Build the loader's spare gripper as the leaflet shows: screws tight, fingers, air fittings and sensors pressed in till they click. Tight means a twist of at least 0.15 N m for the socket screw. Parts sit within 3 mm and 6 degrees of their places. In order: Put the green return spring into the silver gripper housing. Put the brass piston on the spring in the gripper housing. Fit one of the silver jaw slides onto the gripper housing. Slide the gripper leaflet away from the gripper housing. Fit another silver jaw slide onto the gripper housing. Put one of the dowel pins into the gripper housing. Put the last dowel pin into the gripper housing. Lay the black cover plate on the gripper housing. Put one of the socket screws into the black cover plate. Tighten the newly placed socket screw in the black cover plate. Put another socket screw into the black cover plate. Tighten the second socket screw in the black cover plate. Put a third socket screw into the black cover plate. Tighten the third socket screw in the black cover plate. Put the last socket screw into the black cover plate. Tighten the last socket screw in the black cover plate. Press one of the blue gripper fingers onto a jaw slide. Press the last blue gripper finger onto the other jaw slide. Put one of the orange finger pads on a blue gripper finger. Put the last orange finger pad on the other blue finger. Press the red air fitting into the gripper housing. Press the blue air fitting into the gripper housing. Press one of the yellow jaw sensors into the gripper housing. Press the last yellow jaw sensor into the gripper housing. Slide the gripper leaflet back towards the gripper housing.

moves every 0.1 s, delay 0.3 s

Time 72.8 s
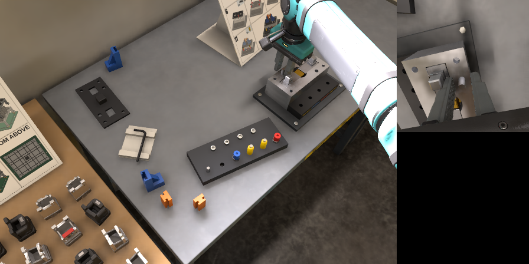C557 R560688422500600500434500575024

R501478498
R500471497
R497472494
R489479484
R479484472
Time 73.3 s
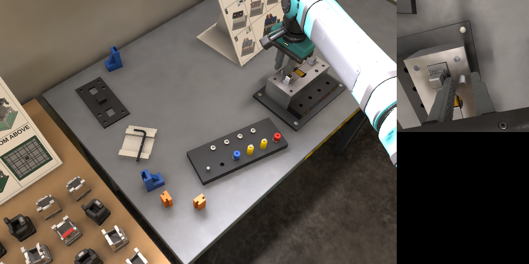C557 R561686421499600500434499575024

R468488458
R461491448
R458495443
R456496440
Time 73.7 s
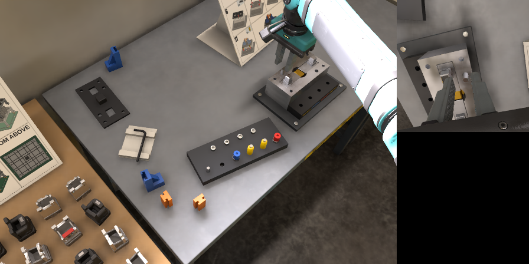C557 R557678416500600500434499575024

R456497440
R455498440
R456499440
R455500440
